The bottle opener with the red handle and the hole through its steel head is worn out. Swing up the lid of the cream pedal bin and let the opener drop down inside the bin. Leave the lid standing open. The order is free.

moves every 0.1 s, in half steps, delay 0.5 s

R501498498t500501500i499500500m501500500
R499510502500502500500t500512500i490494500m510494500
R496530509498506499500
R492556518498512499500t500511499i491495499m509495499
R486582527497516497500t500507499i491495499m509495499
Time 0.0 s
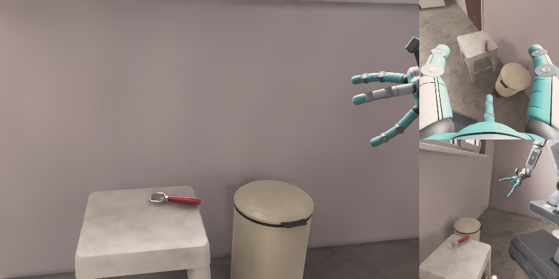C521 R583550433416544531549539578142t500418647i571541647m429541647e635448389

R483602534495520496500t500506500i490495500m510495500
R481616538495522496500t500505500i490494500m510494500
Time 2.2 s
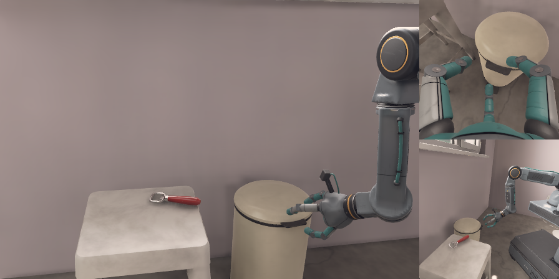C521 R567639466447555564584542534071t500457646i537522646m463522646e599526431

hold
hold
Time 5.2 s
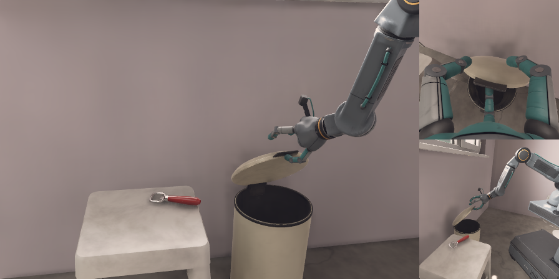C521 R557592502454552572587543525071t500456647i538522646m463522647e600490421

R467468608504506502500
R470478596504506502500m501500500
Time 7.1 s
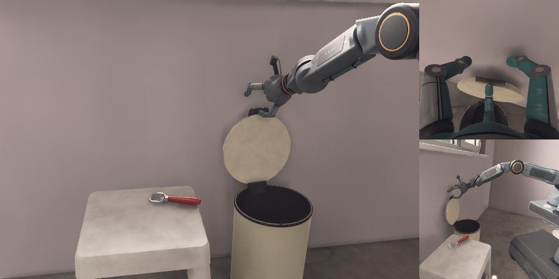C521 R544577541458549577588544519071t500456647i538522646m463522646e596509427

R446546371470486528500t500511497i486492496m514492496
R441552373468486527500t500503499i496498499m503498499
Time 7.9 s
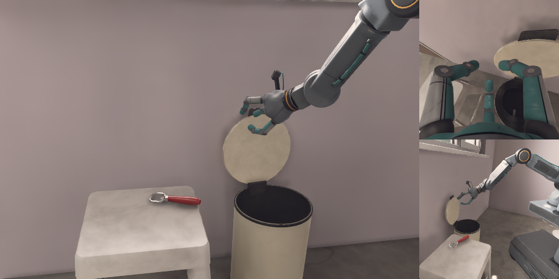C521 R532584505439552560572568514037t500473645i522513645m477513644e592493419

R430560388463488514500t500498501
R425560398466490513500
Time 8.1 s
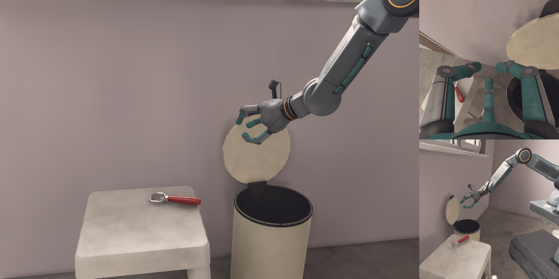C521 R527588495434553553567574510031t500475645i520511644m480512644e590493418

R426556412467492509500
R436548432475494506500
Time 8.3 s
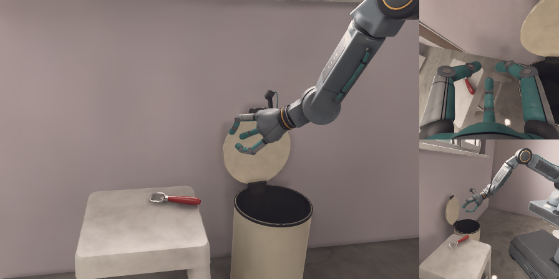C521 R522593486429554546563578504033t500474645i520512645m479512645e587495417

R450536451480494504500
R469522471
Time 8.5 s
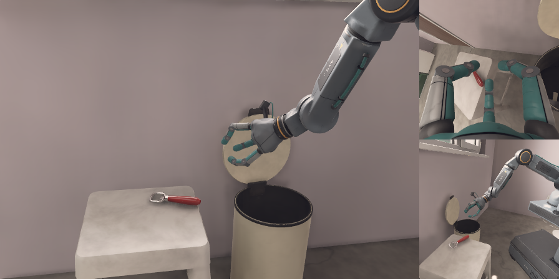C521 R517598476426555538559581498041t500471646i524514646m475514646e584497416

R484512486
hold
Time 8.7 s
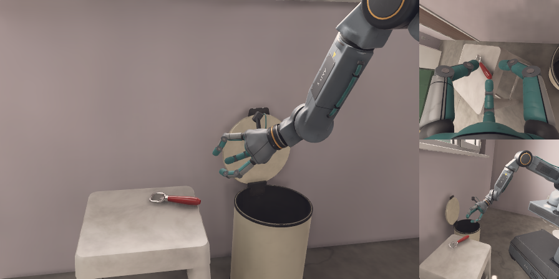C521 R511603468423556531557582492042t500470647i525514646m475515646e580500415

hold
hold
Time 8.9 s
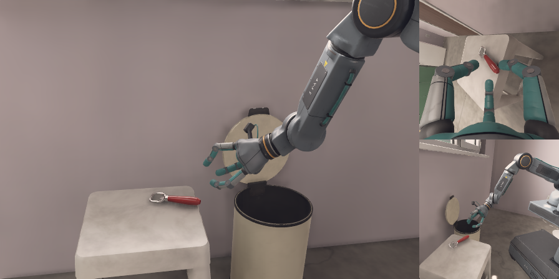C521 R505607463422557525556582487043t500470647i525514646m475515646e577503414

hold
R488506501
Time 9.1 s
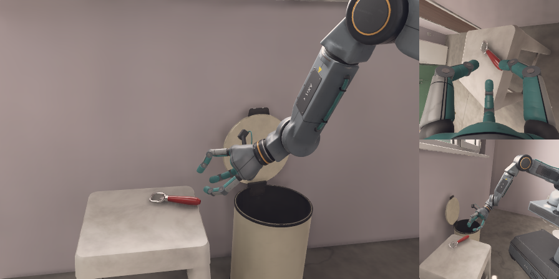C521 R503609460421557523555582485043t500470647i525514646m475515646e576505414

R475518506
R456534511
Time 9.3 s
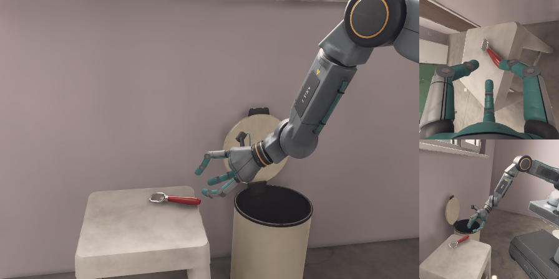C521 R502609460421557522555582485043t500470647i525514646m475515646e576505414

R446546513
R448552514
R456554511
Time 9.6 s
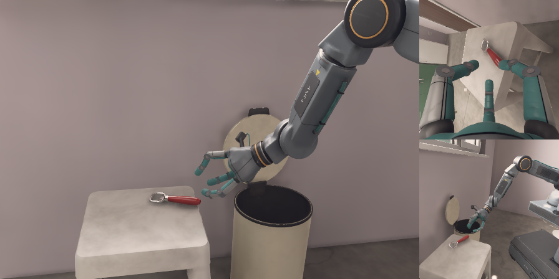C521 R502609460421557522555582485043t500470647i525514646m475515646e575505414

R471550507
R480542504t500506500i496498500m505497500
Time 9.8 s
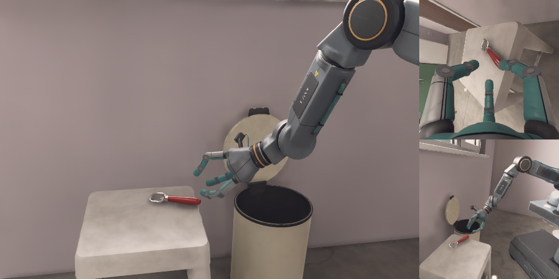C521 R500611460421557522555582485043t500470647i525514646m475515646e574509414

R492528503t500512500i491495500m510494500
R497516501t500512500i491495500m510494500
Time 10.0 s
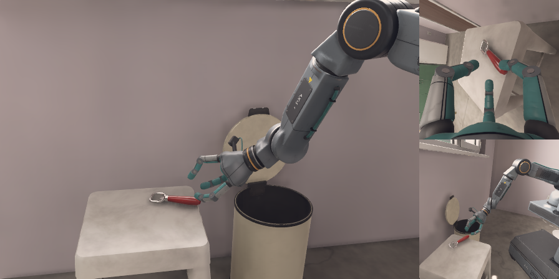C521 R496615462421557522555582485043t500470647i525514646m475515646e572514414

Rt500506500i491496501m506497501
R503506499t500504500i499501501m502500500
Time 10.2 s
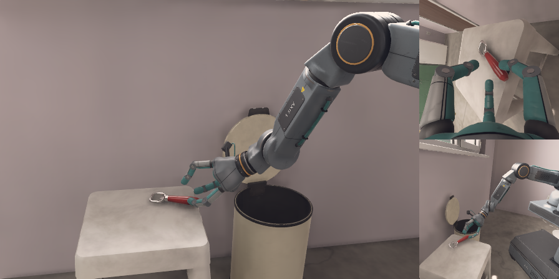C521 R492619462421557522555582485043t500470647i525514646m475515646e570520414

Rt500504498i494499497m507499497
R503506497t500511494i486495492m515494492
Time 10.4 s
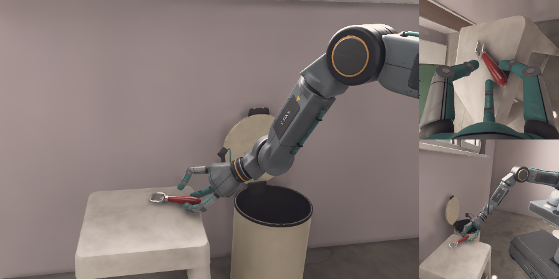C521 R491623463421557522555582485038t500473647i524513646m476514646e569523414

R505506498t500513493i482493490m519493490
Rt500515492i479491488m522491487
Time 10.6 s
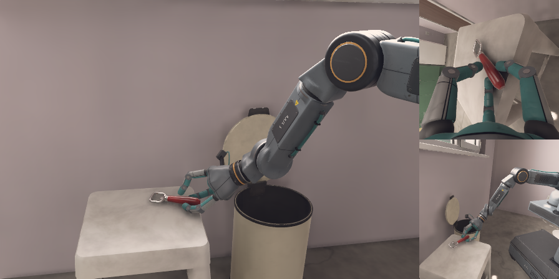C521 R490624463421557522555582485023t500482647i518509646m482508647e569524414

Rt500517491i477490486m524490485
Rt500517490i476490485
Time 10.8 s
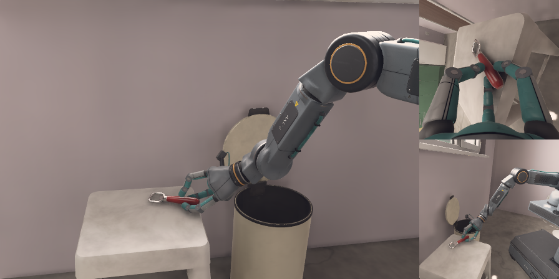C521 R490624463421557522555582485021t500483647i518507647m482507647e569524414

Rm525490485
hold
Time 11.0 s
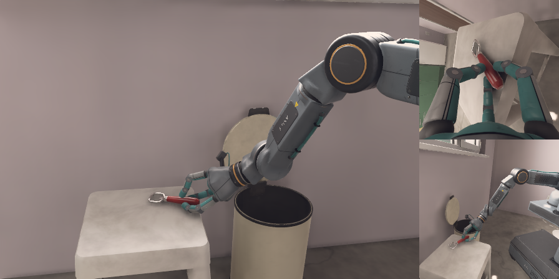C521 R490624463421557522555582485018t500485645i517506645m483506646e569524414

hold
R506482501
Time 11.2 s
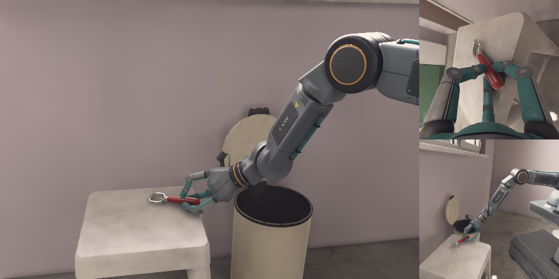C521 R491624463421557522555582485017t500485645i516506645m484506645e569525414

R512456503
R527426512500504500500
R545408522500508500500
R576422536499514497500
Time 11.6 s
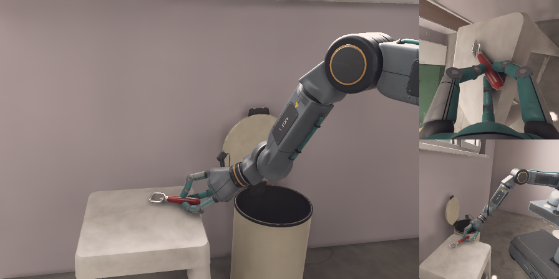C521 R491624463421557522555582485017t500486645i516506645m484506645e569525414

R601448549497520497500
R621478558498524495500
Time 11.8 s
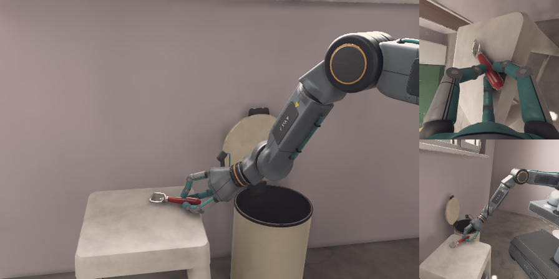C521 R491623463421557522555582485016t500487644i516506645m484506645e570523414

R630498563498528495500t500515492i475491485m525490484
R633510564498530495500
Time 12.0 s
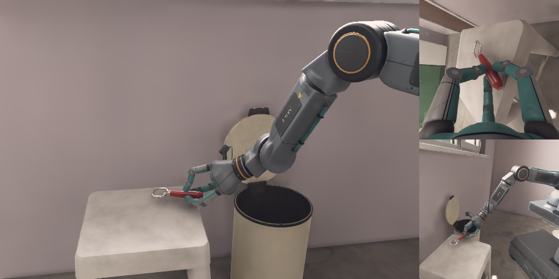C521 R494616465421557524555582484016t500487644i516506645m484506645e572516414

R635514565498530495500
R634518567498530495500
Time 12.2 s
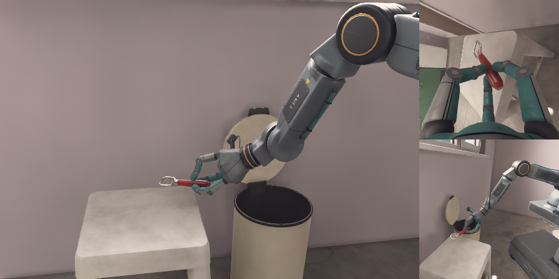C521 R501611468423558527555582481016t500487644i516506645m484506645e575510415

R634522567497530497500
R628534566497528497500
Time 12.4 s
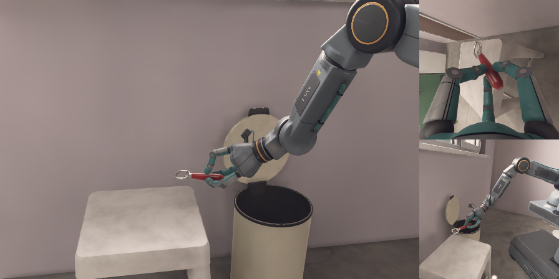C521 R511611473426559532554581477016t500487644i516506645m484506645e580507418

R621548563497528497500
R607564559497524497500
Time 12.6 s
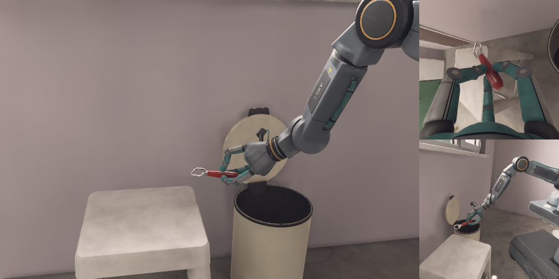C521 R519611477428560536553580473016t500487644i516506645m484506645e583506419

R594580555497522497500
R576596550499518497500
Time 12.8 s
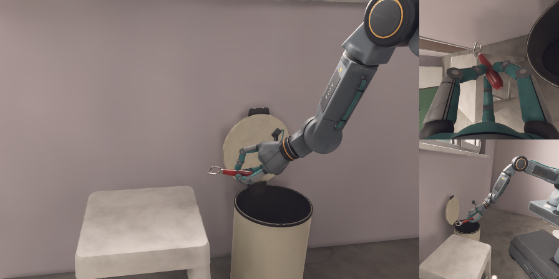C521 R532613484433561543551579467016t500487644i516506645m484506645e590506423

R560606542499516497500
R545610536499512497500
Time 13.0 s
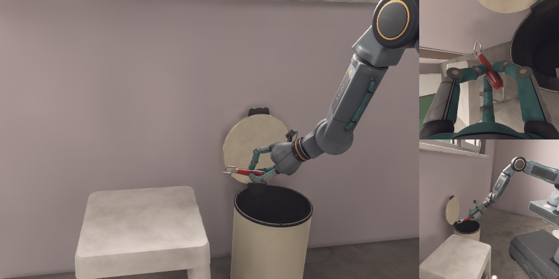C521 R542617489437562547549578462016t500487644i516506645m484506645e595508426

R533608530501510498500
R524594524t500514493m526491484
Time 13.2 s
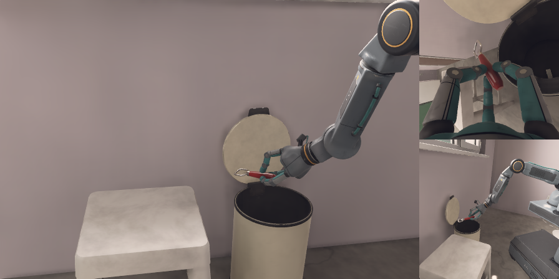C521 R550623494441563550548578459016t500487644i516506645m484506645e599513429

R517574516
R511546509500504500500
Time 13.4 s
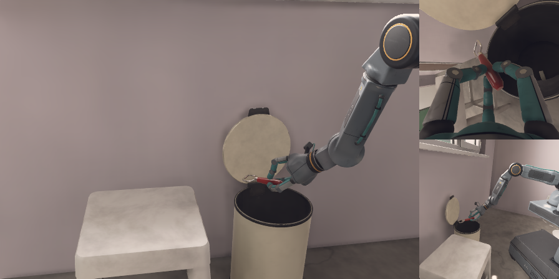C521 R555631498443564552546577456016t500487644i516506645m484506645e602521431

hold
R501506503500502500500
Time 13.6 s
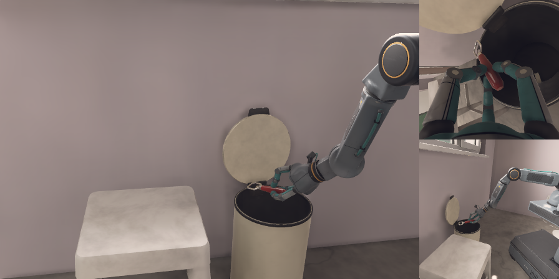C521 R558640501445564554545577455016t500487644i516506645m484506645e603530432

hold
R500498500
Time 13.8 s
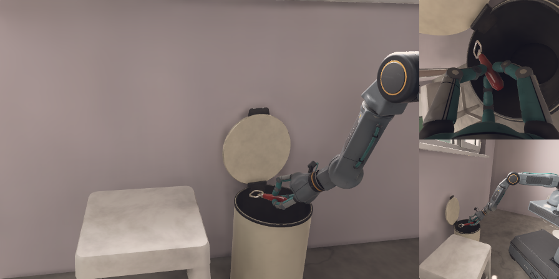C521 R559647502446564554545577454016t500487644i516506645m484507645e604537432

hold
Rt500510494i481492489m520492488
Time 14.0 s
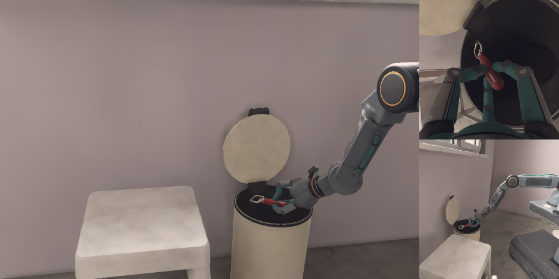C521 R560650503446564555545577454016t500487645i516506645m484507645e604540432

Rt500504498i493498497m507497497
Rt500499500i501500500m499500500
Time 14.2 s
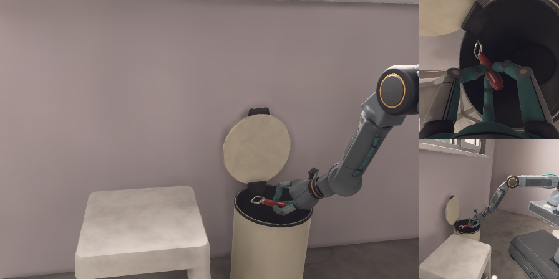C521 R560650503447564555545577454016t500487645i516506645m484507645e604541432

Rt500497500i502501500m498501500
Rt500495500i504502500m496502500
Rt500489501i506506500m494506500
Ri506507501m494507501
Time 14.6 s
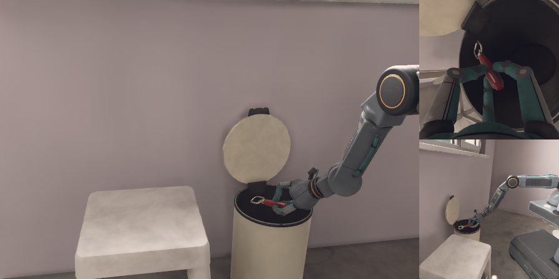C521 R560650503447564555545577454017t500487645i517507645m484507645e604541432

Rt500493502i503504501m497504501
R501496498t500492501i504504501m495504501
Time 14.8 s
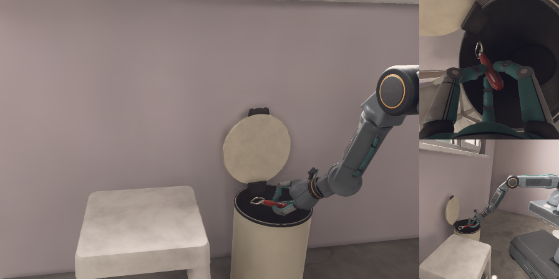C521 R560650503447564555545577454020t500486645i519507646m482507646e604541432

R504482495t500481501i513508501m486508501
R509462491t500478500i517510500m483510500
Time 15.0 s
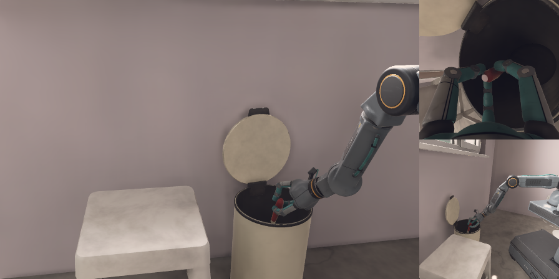C521 R560650503447564555545577454027t500481645i521509645m480509646e604541432

R517432481
R525406474502500501500
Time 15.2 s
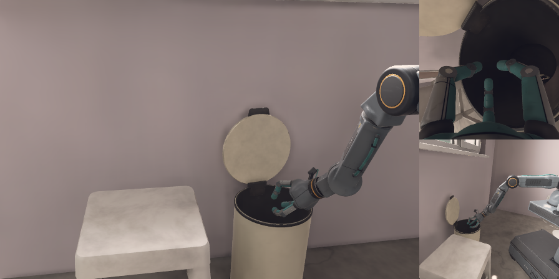C521 R560650503447564555545577454037t500475646i524513646m476513646e604541432

R533384465503500503500t500498500
R540372459506500505500
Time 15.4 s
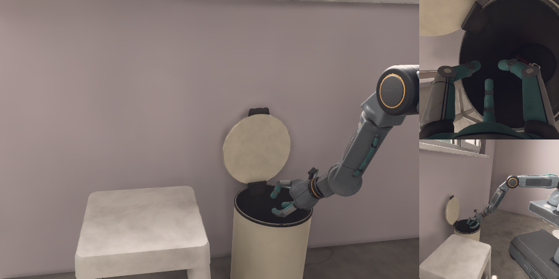C521 R560649503447564555545577454047t500468647i527515647m473515647e604540432

R545372454507500508500m499501500
R545378454507500508500
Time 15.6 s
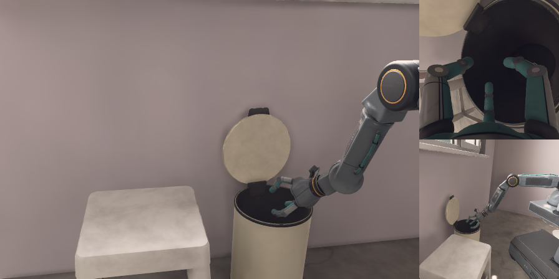C521 R561646502447564555545577454073t500454647i538522647m462522647e605535432

R538400460507498508500
R529422469
